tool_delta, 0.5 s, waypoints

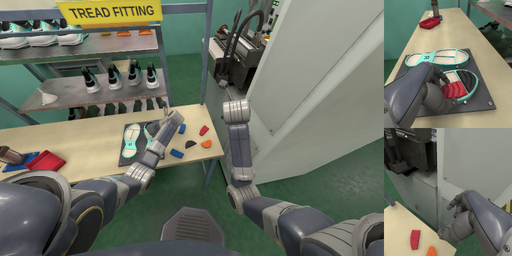R 172 431 413, -23 86 45, 89 1 45, 32, tips 15 14 124, 15 80 126, 6 43 74, -10 40 66, -22 39 59. L -233 637 487, -21 86 47, 91 0 41, 23, tips 15 -20 125, 15 -72 126, 7 -44 73, -10 -40 64, -21 -39 58. Base. Camera 1505, 0 79 61, 100 0 0

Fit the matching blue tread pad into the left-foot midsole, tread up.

R500500500500500500501t500500500i500500500m500500500r500500500l500500500 L500500499500500500507t500504500i500494500m500500501r500500501l500500500 B500500500
